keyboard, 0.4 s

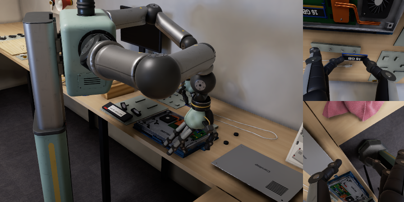R 163 573 875, 0 100 -1, -96 0 -27, 59, tips 0 -39 145, 23 102 129, 0 38 146, -23 103 129. L 217 666 1418, 16 98 15, -66 -1 75, 47, tips 0 33 145, 23 -89 140, 0 -31 147, -23 -87 140. Base. Camera 1532, 1 42 91, 100 -2 0

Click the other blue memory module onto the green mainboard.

L> a12 f1 s92 q1 x14
